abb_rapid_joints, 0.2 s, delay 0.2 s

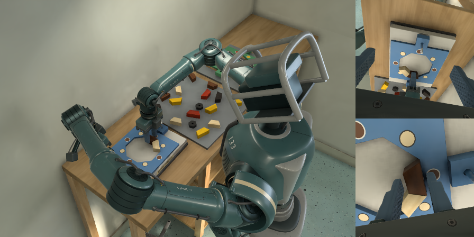R joints 99 29 -110 94 -82 74 75, 478 -115 71, 0 1 -100, -22 -98 0, 35. L joints 128 31 -126 80 -41 78 108, 510 157 255, -7 -28 -96, 97 -26 0, 110. Torso joints 405. Base. Camera 6 758 1139, 27 -66 -70, -93 -38 0
T_ROB_R: MoveAbsJ [99.1,29.1,-109.7,93.9,-82.4,74.2,75.1], vmax, fine, tool0;
T_ROB_R: g_MoveTo 34.7;
T_ROB_L: MoveAbsJ [127.6,31.5,-126.1,79.6,-40.5,77.9,108.5], vmax, fine, tool0;
T_ROB_L: g_MoveTo 110.0;
Set_torso [404.9];
Set_base [0.0,0.0,0.0];

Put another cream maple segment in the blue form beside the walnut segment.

T_ROB_R: MoveAbsJ [105.3,33.9,-106.5,95.3,-77.6,81.0,75.2], vmax, fine, tool0;
T_ROB_L: MoveAbsJ [127.6,31.4,-126.1,79.5,-40.5,77.9,108.5], vmax, fine, tool0;
Set_base [0.1,0.0,0.0];
